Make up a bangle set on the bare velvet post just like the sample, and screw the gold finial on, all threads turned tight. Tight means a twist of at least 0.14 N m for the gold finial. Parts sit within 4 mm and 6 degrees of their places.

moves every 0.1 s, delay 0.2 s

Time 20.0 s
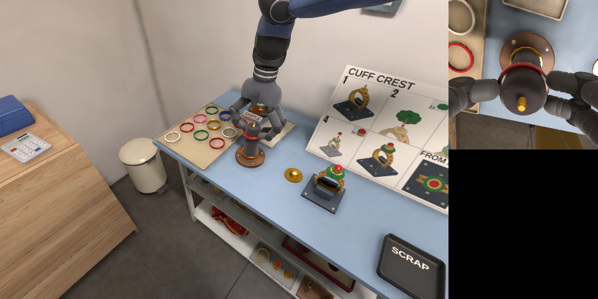C545 R521606374493600500586506450047t500463660i515532659m485533661e618486323

R499526499t500499501i500501500m500501500
R499513499t500497503i500502501m500502500
Rt500497505i500504504m500504503
R499499499t500495507i500507509m500506507
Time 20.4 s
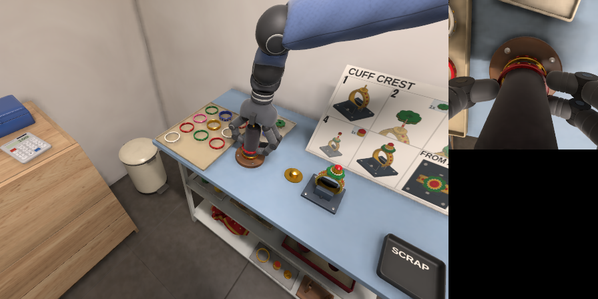C545 R521621374493600500586506450047t500463661i515532659m485534661e618495328

Rt500498504i500505508m500505508
Ri500503505m500503505
Rt500498501i500501502
Rt500500499
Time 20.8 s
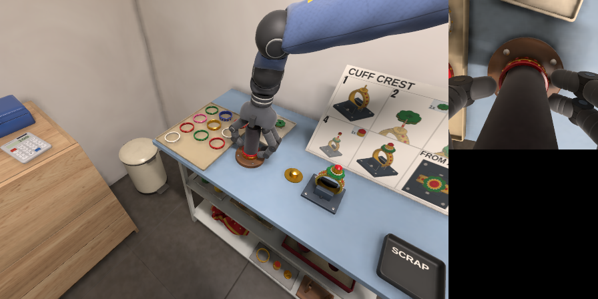C545 R521622374493600500586506450059t500458668i515539667m485540667e618496329

R499491499t500501497i500499498m500498498
R499477499500503499500
R498461499500505499500
R498449499500506499500e499471484
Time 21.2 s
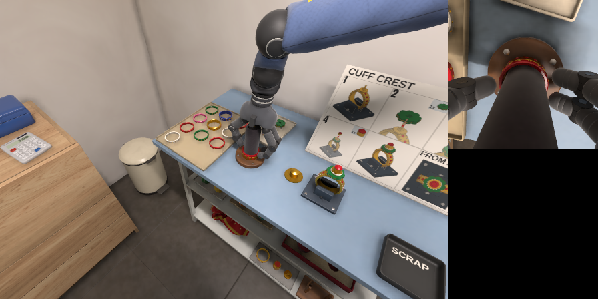C545 R521621374493600500586506450059t500459667i515540669m485540669e618495328

R498444500500507499500e498469482
R498443500499507499500e498470482
R493453510499509499500
R484468527499512499500
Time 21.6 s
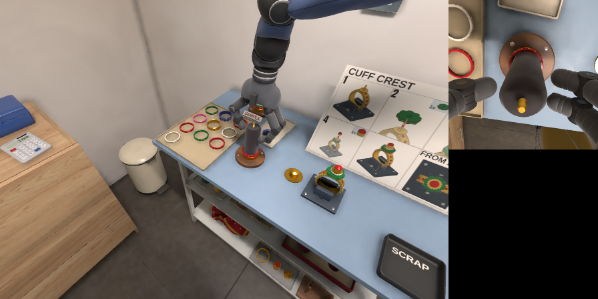C545 R521601374494600501582505442057t500460665i515539667m485539667e618484322

R476486541499514499500
R473500547499514499500
R473509548500514499500
R474516546500514498500e455513526
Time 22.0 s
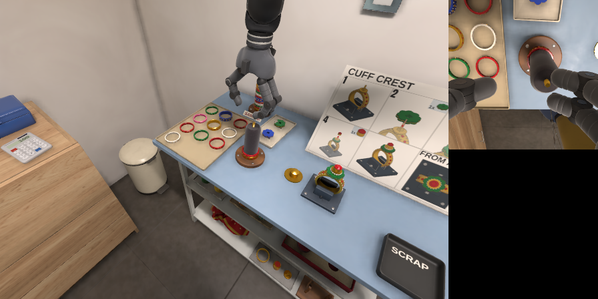C545 R516587384495600500571504430057t500459665i515539667m485539667e609478323

R474521545501515498500e450506521
R474522545501515499500e450510520
R475522545501514499500
R475524545501514499500
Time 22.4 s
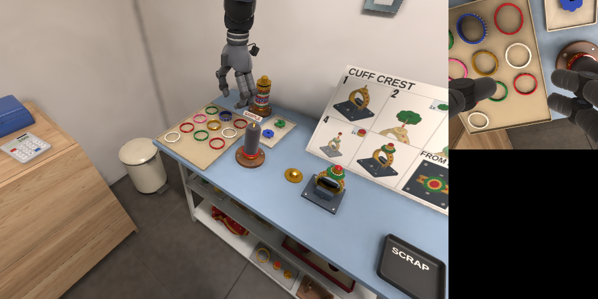C545 R505594404497600499554501416057t500459665i515539667m485539667e589482333

R475525545501514499500
R475524545501514499500
R475525543501514499500
R476528541501515498500
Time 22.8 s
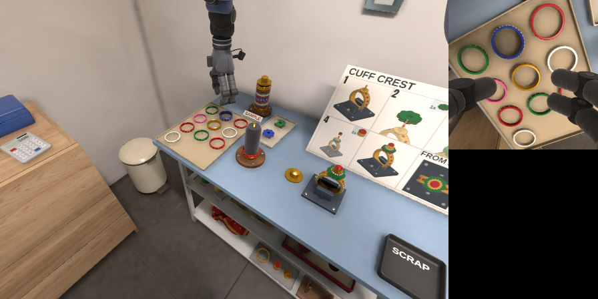C545 R495603423498600498536499407057t500459665i515539667m485539667e568492343

R481529534502513498500
R487528522502510499500
R495521511502507500500
R499510503
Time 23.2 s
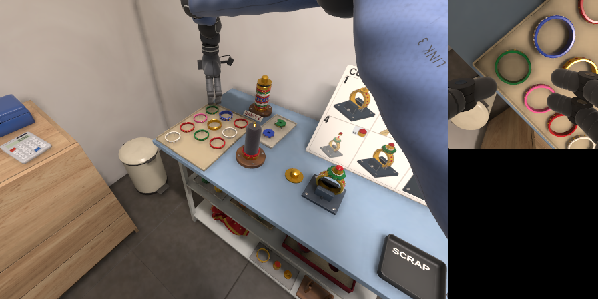C545 R486615440500600498516498401057t500459665i515539667m485539667e546507349

R500502500
hold
hold
R500499499
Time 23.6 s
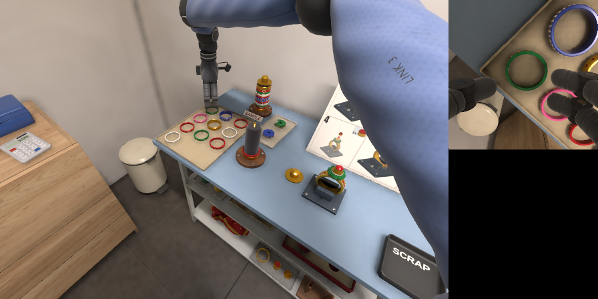C545 R485620444500600499510499400057t500459665i515539667m485539667e543513351

hold
R501499498
hold
R501498499
hold
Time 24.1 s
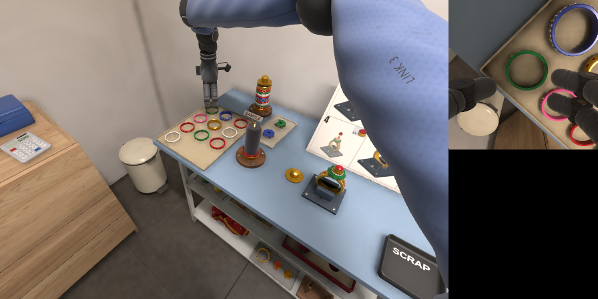C545 R485621444500600499510499400057t500459665i515539667m485539667e543513351

hold
R501499498500505500500
R501498498500510500500
R501497498500514500500
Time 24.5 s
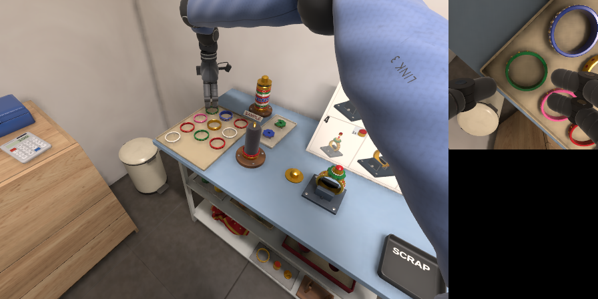C545 R485620444500600499510500400057t500459665i515539667m485539667e544513351

R501497498500517500500
R502496498500518499500e495503501
R502496498499518500500e493497499
R501496498500518500500
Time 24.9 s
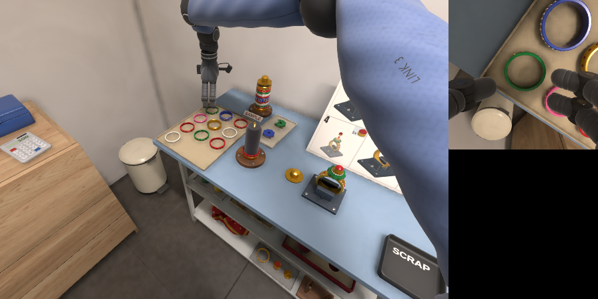C545 R485620443499600500490500400057t500459665i515539667m485539667e545514352

R501497498500518500500e498503501
R501497498500518500500e497500500
R501497499500518500500
R502497498500519500500
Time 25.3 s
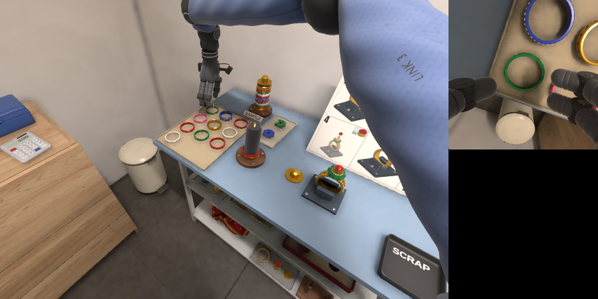C545 R486619443500600499464499407057t500459665i515539667m485539667e545512351

R501498498500518500500e499503501
R501498498500518500500e497499500
R500498498500518500500
R500500498500518500500
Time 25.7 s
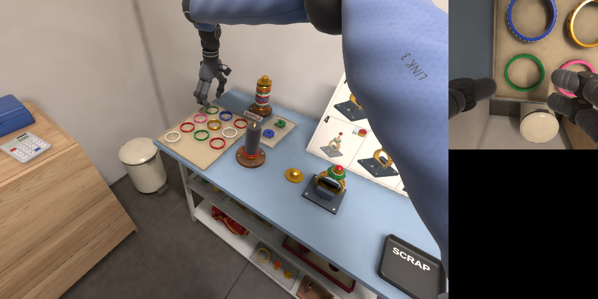C545 R487618443499600499440499420057t500459665i515539667m485539667e546512351

R501501499500518500500e498504501
R501502499500518500500e496501500
R500501499500518500500
R499501499500518500500
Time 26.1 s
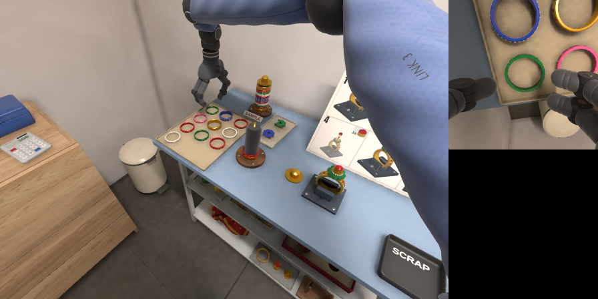C545 R487619443499600499420499439057t500459665i515539667m485539667e547512351

R500501499500518500500e498506502
R500502499500518500500e497500500
R500501499500517500500
R500501498500514500500
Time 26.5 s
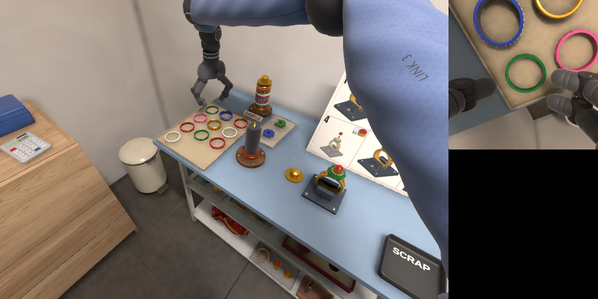C545 R487620443499600500407499463057t500459665i515539667m485539667e547513351

R500500499500510500500
R500499499500506500500
hold
hold
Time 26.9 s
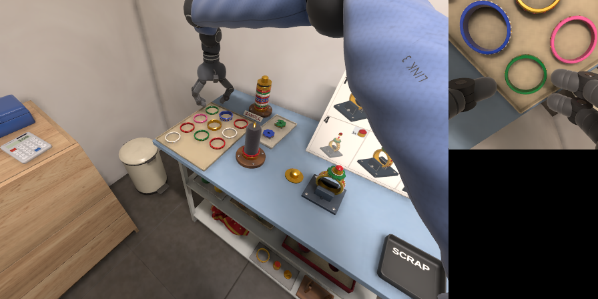C545 R487621443499600500401499483057t500459665i515539667m485539667e548514352

hold
R500499499
R500499499500499500500
R500498499500495500500
R499497498500489500500
R499497498500485500500
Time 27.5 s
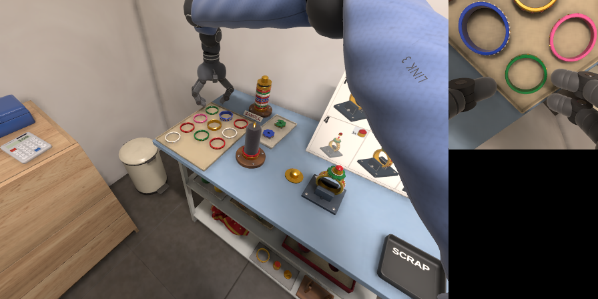C545 R487621443499600500401499485057t500459665i515539667m485539667e548514352

R499496498501482500500
R499496498501481500500
R499496498500481500500
R499497498500481500500
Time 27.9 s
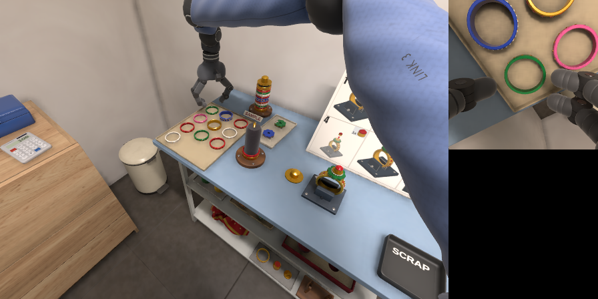C545 R487620442499600500406499465057t500459665i515539667m485539667e547512351

R499496498500480500500
R499496498500480500500e492492496
R499496498500481500500
R499497498500481500500
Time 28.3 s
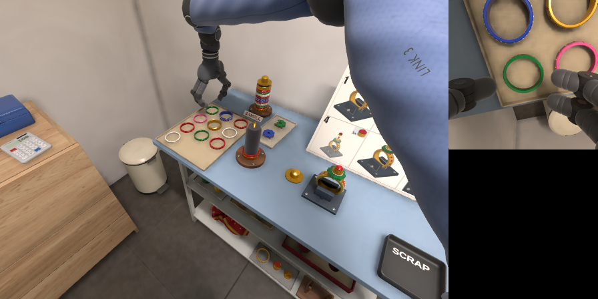C545 R486619442499600499420499439057t500459665i515539667m485539667e546508350

R499498498500481500500e497502500
R500500499500481500500e499507502
R500501499500481500500
R500502499500481500500
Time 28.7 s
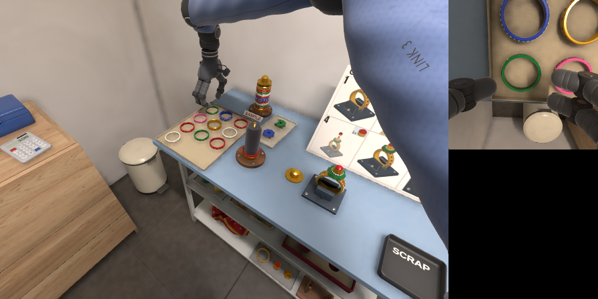C545 R486618442500600499441499419057t500459665i515539667m485539667e544505349

R499501499501481500500e499507502
R500501499501481500500
R501502499500481500500
R500501499500481500500e497506502
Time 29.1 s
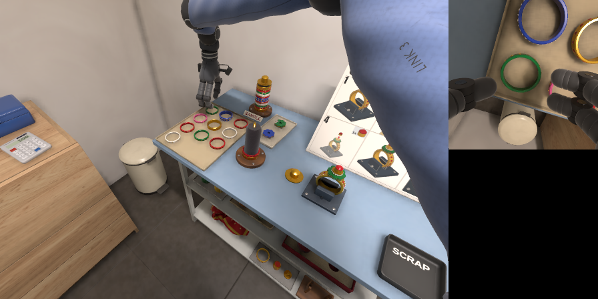C545 R486619442500600499467499406057t500459665i515539667m485539667e544505349

R499501498500481500500
R500502499500485500500
R500500499500489500500
R500499498500494500500
